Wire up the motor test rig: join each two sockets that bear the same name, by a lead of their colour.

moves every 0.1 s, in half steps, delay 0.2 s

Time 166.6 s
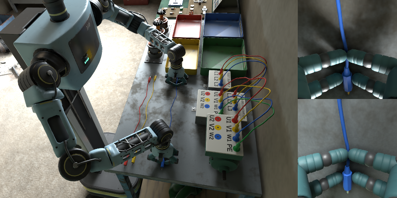C548 R492727361501600500598499479000t519494610i519509609m481514609r481486609e425656328 L515727473500600500402500521000t519506610i519491610m481486609r481514609e464659528

Rt500504496i500492495m500492496r500508496 Lt500496496i500507495m500507496r500493496
Rt500506494i500489492m500490493r500511493 Lt500494494i500511492m500511494r500489494
Rt500506495m500491494r500509494 Lt500493494i500511492m500510494r500490494
hold
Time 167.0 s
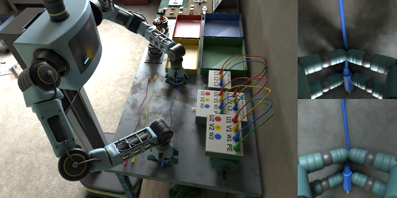C548 R492727361501600500598499479000t519495609i519508609m481512608r481488608e425656328 L515727473500600500402500521000t519505609i519492609m481488608r481512608e464659528

R498494501 L497494500
R498484501 L499484498
R500464500 L500464500
R497452500 L498452501
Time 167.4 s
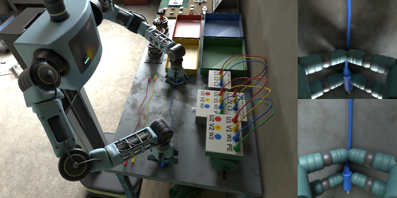C548 R492727362500600500598500479000t519495609i519508609m481512608r481488608e425656328 L515727473500600500402500521000t519505609i519492609m481488608r481512608e464659528

R497460500 L498460501
R497478500
hold
hold
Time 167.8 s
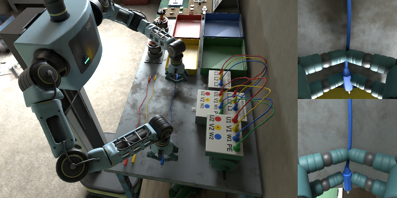C548 R492720362501600500598499479000t519495609i519508609m481512608r481488608e425654326 L515720473500600500402500521000t519505609i519492609m481488608r481512608e464657530

hold
R497476503502502499500 L497476500499498498500
R495452504505504496500t500508494i500487490m500488492r500512491 L496452498495496497500t500491493i500514489m500513490r500488491
R495420504512512487500t500509492i500485488m500487490r500514489e478470469 L498424494486492493500t500490492i500515487m500514489r500486490
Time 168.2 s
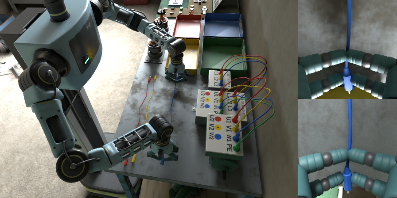C548 R492720361500600500598500479000t519495609i519508608m481512608r481488608e425654326 L516720473500600500402500521000t519505609i519492609m481488608r481512608e464657530

R495402504518518479500m500487490e462460459 L499408490478486490500
R498390504523524472500 L502400487472484490500i500515487m500514489
R501388504523526469500 L504402483470482489500
R508392503523526469500 L507408481471482491500
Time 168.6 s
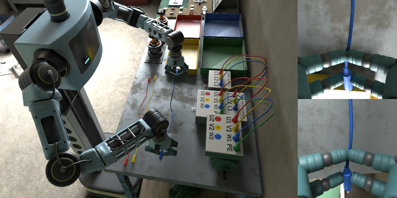C548 R492706362509599507596493471000t519495608i519507608m481511608r481488608e422650321 L516707472505600491401506515000t519505609i519493609m481489608r481511608e463654534

R511396504525528470500 L510416478471482491500r500487489
R515400502525528470500 L514422474471482491500
R518404503522530470500 L515428471472482492500
R521410503522530470500 L515436468473482494500
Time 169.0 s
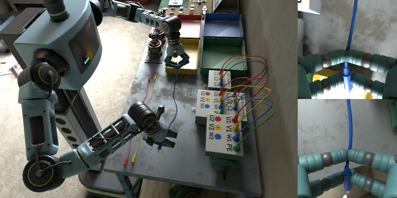C548 R494688363529594517587482455000t519495608i519507608m481511608r481488608e413642315 L517691468513596475401514503000t519504609i519493609m481489608r481511608e461650539

R524414503521530469500 L516442467473484494500
R525418502521530469500 L519448464473484494500
R528422502521530469500 L522452462473484494500
R531428502519530470500 L524458460473482494500
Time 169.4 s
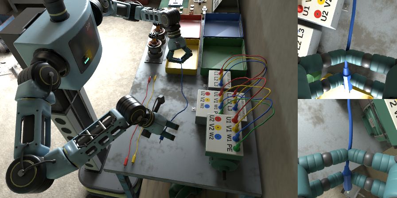C548 R499670364551583522571473435000t519495608i519507608m481511608r481488608e407634311 L521679461521590461402518489000t519504609i519493609m481489608r481511608e462650539

R534430502519532470500 L524462460474482491500
R537434502518532469500e503500500 L524466458474482491500
R538438501518532469500e507510502 L526470454474482491500
R543442500519530467500 L529476451472480490500e503522476
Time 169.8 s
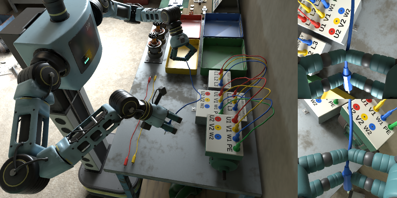C548 R505658364568570519553471420000t519495608i519507608m481511608r481488608e406633311 L526672454529582450405519475000t519504609i519493609m481489608r481511608e463652536

R547446499519528467500 L529482448471478488500
R551452498519526464500 L532490445468478485500
R554458498519524464500 L532496443469476482500
R554466498519522464500 L532504440467476481500
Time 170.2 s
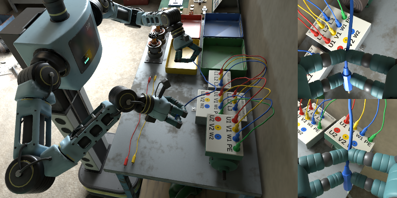C548 R513649364581556515535472411000t519495608i519507608m481511608r481488608e408636312 L531669446539572443409519463000t519504609i519493609m481489608r481511608e463655533

R556474497519518467500 L531510441467474478500
R556484497519514467500 L529518442466474476500
R554494495518512469500 L529524445465474475500
R553506494519510470500 L528530447466476474500
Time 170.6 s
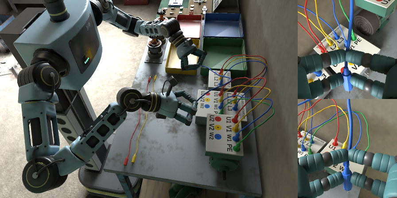C548 R523643363592538510519478404000t519495608i519507608m481511608r481488608e412645316 L538669436555555437418520446000t519504609i519492610m481489608r481511608e461663526

R552516492519508473500 L525536449466476474500
R550528493519508473500 L522542452468476472500
R547538493519508473500 L519548454468476472500
R546552492520510474500 L516556457466476474500
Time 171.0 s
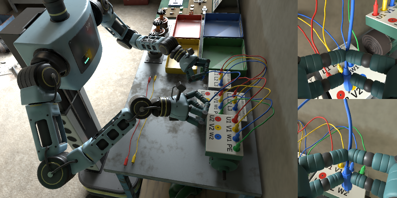C548 R533643362598521508510488401000t519495608i519507608m481511608r481488608e414655324 L544674426571533437430519431000t519504609i519492610m481489608r481511608e453673514

R543562492519512476500 L513562460468478475500
R540574491516512478500 L509566465474482480500
R534578494511510485500 L505566469481486485500
R524570497506506492500 L502552477488492492500
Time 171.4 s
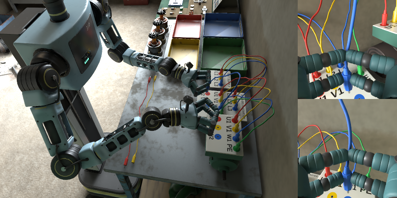C548 R541651360600505503504499400000t519495608i519507608m481511608r481488608e415667336 L548682419582510443443514419000t519504608i519492610m481489608r481511608e441680497

R516550500 L499536487
R506528500 L498518494
R501512502 L499508498
Re502500499
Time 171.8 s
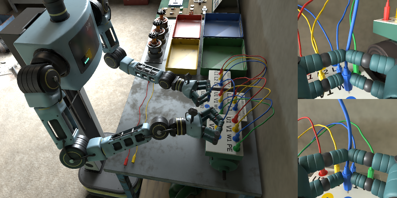C548 R546662359600500500500503400000t519495608i519507608m481511608r481488608e416674349 L549691415585502447447511416000t519504608i519492610m481489608r481511608e437680485

hold
hold
hold
hold
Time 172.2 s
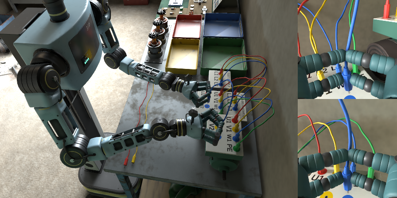C548 R546664359600500500500502400000t519495608i519507608m481511608r481488608e416675350 L549691415585502447447511416000t519504608i519492610m481489608r481511608e438680485

hold
hold
L498498504
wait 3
R497508503 L497510503
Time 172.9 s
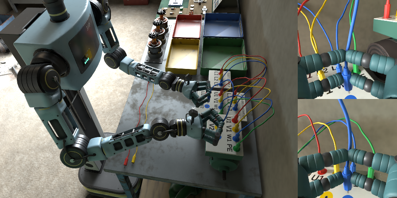C548 R546664359600500500500502400000t519495608i519507608m481511608r481488608e416675349 L549691415585502447447511416000t519504608i519492610m481489608r481511608e438680485

R498520504 L496520501
R498524504 L496524501
R498522504 L497522503
R498518501 L497520503
R498516501 L498516501
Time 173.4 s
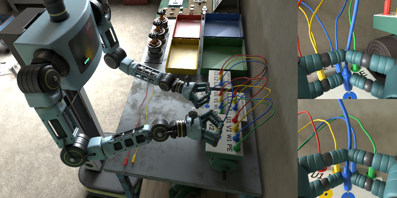C548 R546667359600500500500502400000t519495608i519507608m481511608r481488608e415676352 L549695415585502447447511416000t519504608i519492610m481489608r481511608e438680485

R498514501 L498514501
R498512501 L498512501
R498508501
hold
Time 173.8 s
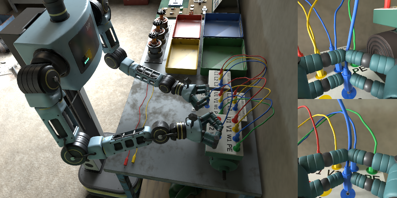C548 R546669359600500500500502400000t519495608i519507608m481511608r481488608e415676353 L549697415585502447447511416000t519504608i519492610m481489608r481511608e438680484

R498502501500502500500
hold
hold
hold
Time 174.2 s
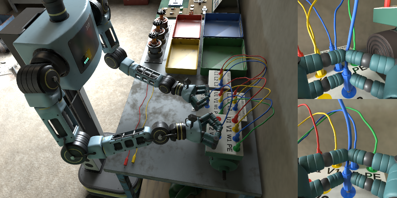C548 R546670360600500500500503400000t519495608i519507608m481511608r481488608e415676354 L548698415585502447447511416000t519504608i519492610m481489608r481511608e438680484

R500508500t500511491i500483485m500484487r500517486 L498510501t500489490i500518482m500517485r500484486
R501514502t500516484i500478475m500478477r500523476 L500516500t500484484i500524472m500523475r500478476
R501520502t500517482i500476472m500477474r500524473 L501522502t500483482i500525469m500524473r500477474
R503524500m500477474 L503522500
